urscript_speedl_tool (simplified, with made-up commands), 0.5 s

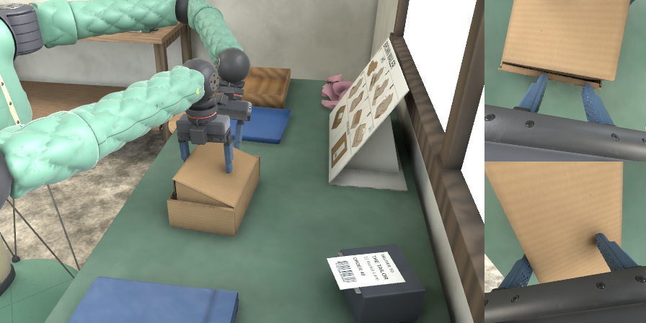R -83 552 925, 6 100 -2, 97 -6 -25, 90. L -50 572 1049, -11 89 -43, -97 0 26, 53. Base. Camera 650, 0 51 86, 100 1 0

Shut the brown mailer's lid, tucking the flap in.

right: speedl(in_tool([0.000, -0.008, 0.000, 0.19, 0.01, 0.00]), a=5)
right: rq_move(32)
left: speedl(in_tool([0.000, 0.000, 0.000, 0.00, 0.00, 0.00]), a=5)
left: rq_move(131)
set_base([0.000, 0.000, 0.000])
